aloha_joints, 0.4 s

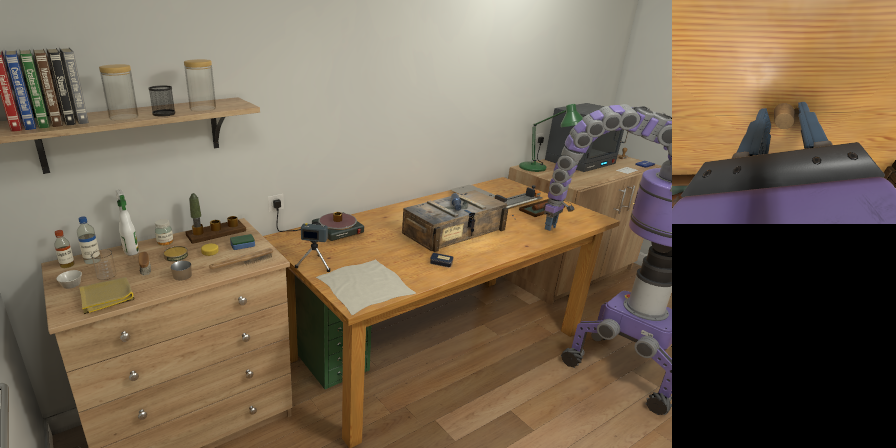R joints -17 24 -14 23 35 5 8, 452 238 17, 0 1 -100, 0 100 1, 41. Torso joints 187. Base. Camera -589 2520 1089, 70 -58 -43, -64 -77 0
[-0.296, 0.421, -0.236, 0.409, 0.616, 0.081, 0.146, 0.43, 0.187, 0.000, 0.000, 0.000]

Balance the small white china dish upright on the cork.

[-0.348, 0.380, -0.194, 0.433, 0.635, 0.092, 0.086, 0.54, 0.187, 0.000, 0.000, 0.000]
